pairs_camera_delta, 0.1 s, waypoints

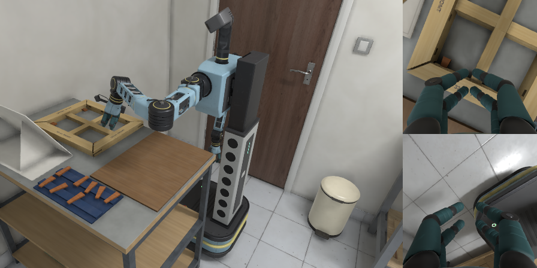R 88 189 2086, -8 84 53, 44 51 -74, 20, tips 19 -18 131, 19 18 131, -19 18 131, -19 -18 131. L -428 -41 1339, -39 78 50, 9 -51 86, 5, tips 19 11 130, 19 -10 129, -19 -10 129, -19 8 129. Base. Camera 1634, 8 -84 -53

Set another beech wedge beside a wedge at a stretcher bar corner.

R: position x=+0 y=+0 z=+0 rotation rx=-0.1 ry=+0.0 rz=+0.0 grip=+1 thumb thumb_x=+0 thumb_y=+0 thumb_z=+0 index index_x=+0 index_y=+0 index_z=+0 middle middle_x=+0 middle_y=+0 middle_z=+0 ring ring_x=+0 ring_y=+0 ring_z=+0 | L: position x=-7 y=+38 z=-63 rotation rx=+1.1 ry=-11.8 rz=-7.5 grip=+7 thumb thumb_x=+0 thumb_y=+3 thumb_z=+1 index index_x=+0 index_y=-4 index_z=+2 middle middle_x=+0 middle_y=-4 middle_z=+2 ring ring_x=+0 ring_y=+7 ring_z=+2 | base forward=+0 left=+0 turn_left=+0.0
